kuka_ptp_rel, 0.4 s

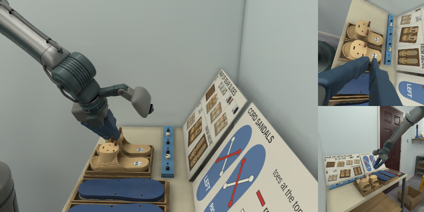R joints 52 12 112 39 57 55, 432 -298 152, 48 25 -84, 72 -66 21, 6. Torso joints 44. Base. Camera 111 -1013 517, 52 78 -34, 83 -56 0

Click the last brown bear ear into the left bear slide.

PTP_REL {A1 0.90, A2 -0.51, A3 1.87, A4 0.90, A5 -0.80, A6 -1.98}
GRIP(6.1)
